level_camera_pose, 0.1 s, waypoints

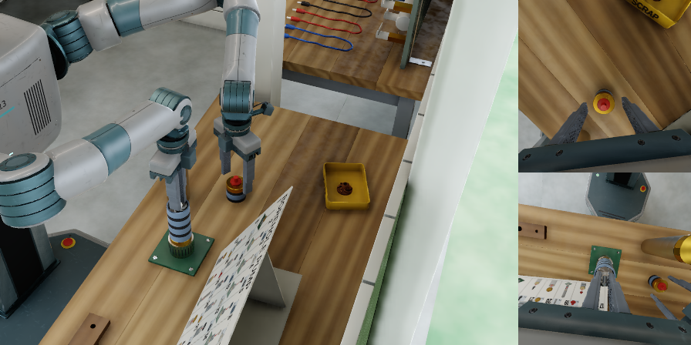R -156 1045 1001, 0 100 0, 35 0 94, 16. L -31 1156 1188, 0 100 0, 63 0 -78, 79. Base. Camera 1221, 2 69 72, 100 -2 0
R461761500500600500535500594016 L492789547500600500563500422079 B500500500

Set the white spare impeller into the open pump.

R461761500500600500537500593000 L492801547499600500563501423079
